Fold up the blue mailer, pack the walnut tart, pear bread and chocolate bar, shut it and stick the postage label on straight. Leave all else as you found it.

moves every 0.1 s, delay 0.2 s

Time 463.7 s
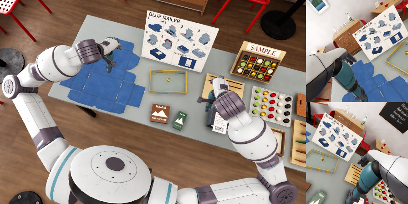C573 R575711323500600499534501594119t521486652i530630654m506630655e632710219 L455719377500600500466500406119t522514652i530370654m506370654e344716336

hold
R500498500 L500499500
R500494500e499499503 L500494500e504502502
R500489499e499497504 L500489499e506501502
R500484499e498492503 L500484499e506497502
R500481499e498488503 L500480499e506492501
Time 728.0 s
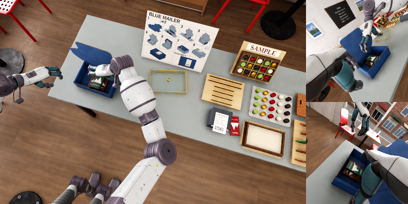C573 R439753362500600500406500535119t522456630i530660631m506660632e511716255 L371740355519597518429526435045t522475653i530410654m506409654e263729254

R537489476t500506504i500494505m500494505 L489500535484492483500t500497500
R549487472t500508508i500491508m500491508 L487499544481490479500t500494499i500502500
R549489472t500511510i500489510m500489510 L488500543481490480500t499500500i500501500m500501500
R549491473t500511509i500489510m500489510 L488501543481490480500t500498500
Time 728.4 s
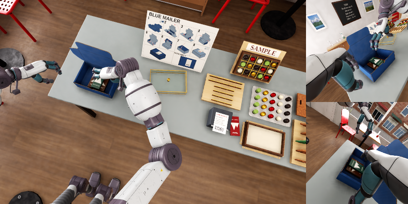C573 R453748353500600501406500535119t522462636i530653637m506654638e521715247 L368740368540592500442525423040t522471653i530411654m506410654e268731258

R549492475t500511507i500489509m500489509 L488502543481490480500t500502500
R550494477499502500500i500494504m500495504 L489503543481490480500
R552495479499505500500i500494504m500494504e528489467 L491503542482489480500t500502500
R553497481499509500500t500503502i500496503m500496503e528488465 L494504542482489480500
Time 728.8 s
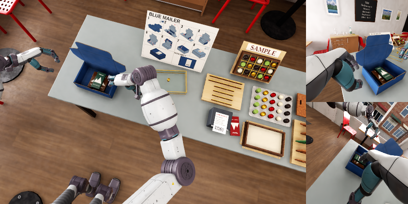C573 R473745343500600501407500537119t522474645i530642646m506643647e533713233 L365740385565574482459514410041t521472653i530411654m506411654e278734268

R553498482499512500500 L498505540482490481500
R552500483499514500500i500496502m500498501 L508504537487493486500
R552499484500514500500t500504500i500493502m500496501 L518502533493495493500
R552499483500514500500t500498499i500500499m500499500 L529501525
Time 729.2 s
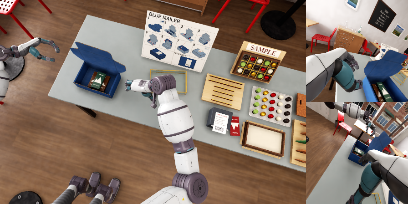C573 R493745336500600500414500551119t522477646i530638649m506639650e543709218 L366740400582552476471502404042t521473653i530411654m506411654e291735278

R552499482500514500500t499500500i500501499 L534501515500499500500
R552498483500514499500t500500501i500504499 L524500507
R552499483500514499500
R552498484500514500500t500501501m500501500 L500500500
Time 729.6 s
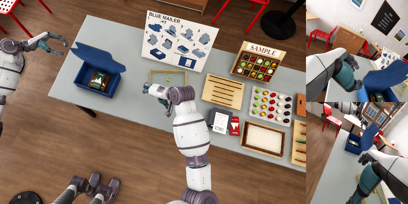C573 R515745328500600500426500567119t521477647i530637649m506638650e550704202 L378740407584549476472500404042t521473653i530411654m506411654e300735285

R551499484500514500500e513482469
R552499484500514499500
R553499484500514499500
R552500483500514500500
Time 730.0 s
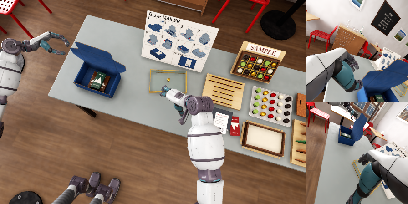C573 R537744321500600500441500581119t521478647i530638649m506638650e555697189 L377740407584550477473500404042t521473653i530411654m506411654e300735285

R552499484500514500500
R552498484500514499500
R552499484500514499500
R552499484500514499500
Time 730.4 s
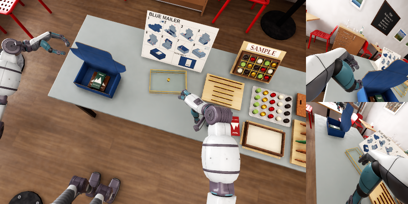C573 R559744314500600500459500591119t521478647i530638649m506638650e558691179 L378740407584550477473500404042t521473653i530411654m506411654e300735285

R552499484500514500500
R552498484500514500500e504486486
R553499484500514499500e504485488
R552500485500514499500
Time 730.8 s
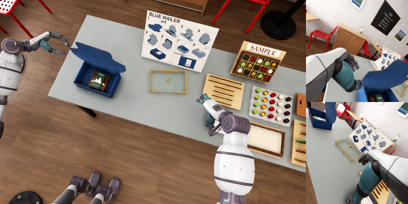C573 R581743306499600500479500598119t521478647i530638649m506638650e560686172 L378740407583550477473500404042t521473653i530411654m506411654e300735285

R553500485500514499500
R553504487500514499500
R553508489500514499500
R552513492500510499500
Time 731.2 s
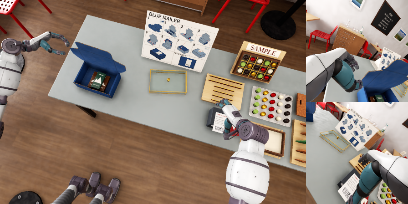C573 R606744298499600500502500600119t521478647i530638649m506638650e560683170 L378740407583550477473500404042t521473653i530411654m506411654e300735285

R552517494500505499500
R551523497500502499500
R546525500
R528518502
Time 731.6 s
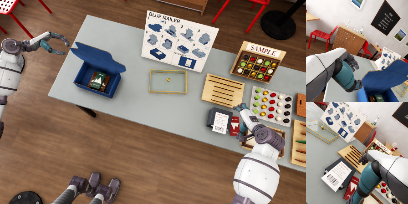C573 R627752295499600500509500600119t521478647i530638649m506638650e559688179 L378740407583550477473500404042t521473653i530411654m506411654e300735285

hold
R500499500500500498500
hold
hold
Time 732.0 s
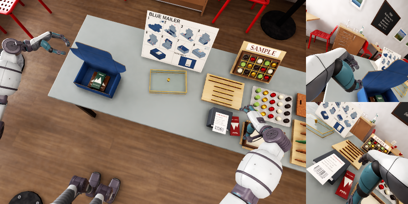C573 R632755296499600500509500600119t521478647i530638649m506638650e558691187 L378740407583550477473500404042t521473653i530411654m506411654e300735285

hold
R501501501
L500501501
R500500500
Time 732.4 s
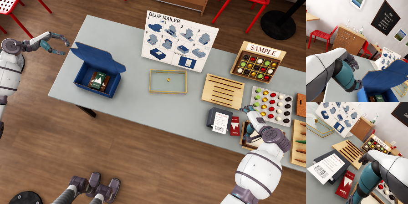C573 R632756296500600500509500600119t521478647i530638649m506638650e558691186 L378741407583550477473500404042t521473653i530411654m506411654e300735285

L500500500
hold
hold
R500512501e499502502
R499524501e497507505
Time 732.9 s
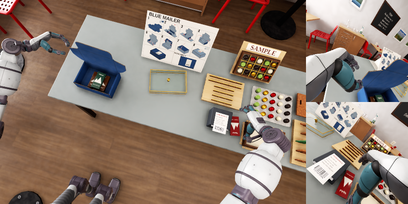C573 R632756296500600500509500600119t521478647i530638649m506638650e558691186 L378741407583550477473500404042t521473653i530411654m506411654e301735285

R499532501e495512507
R500530501e494512508
R500530501e494512509
R499528501
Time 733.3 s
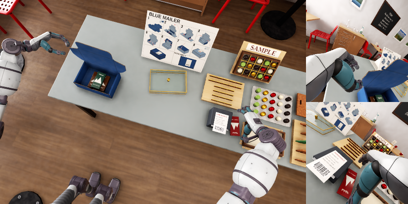C573 R632767296500600500509500600119t521478647i530638649m506638650e556695189 L378741407583550477473500404042t521473653i530411654m506411654e301735285

R499526500
R500519500
R501516500
R500515500
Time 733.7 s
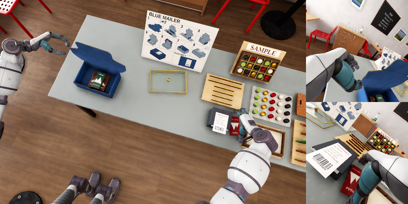C573 R631776296500600500509500600119t521478647i530638649m506638650e554699193 L378741407583550477473500404042t521473653i530411654m506411654e300735285

R500509500
R500503500
hold
hold
